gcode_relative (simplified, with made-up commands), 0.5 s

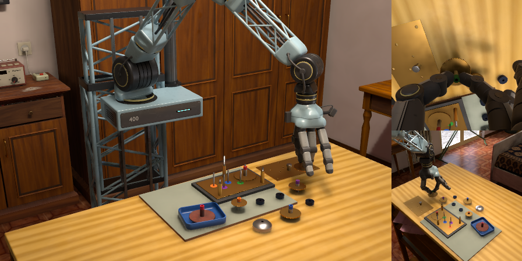R 721 294 84, 7 -1 -100, 97 -25 7, 5, tips 0 -16 176, 30 103 173, 0 12 178, -30 102 174. Camera 1800 -636 699, -83 43 -35, 46 89 -1

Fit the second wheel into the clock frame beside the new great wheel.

G91 G1 X-27.3 Y-94.7 Z36.2 A0.0 B0.0 C0.0 S0.0
M100 (index) 0.0 -1.0 0.3
M100 (ring) 0.0 4.0 -2.0
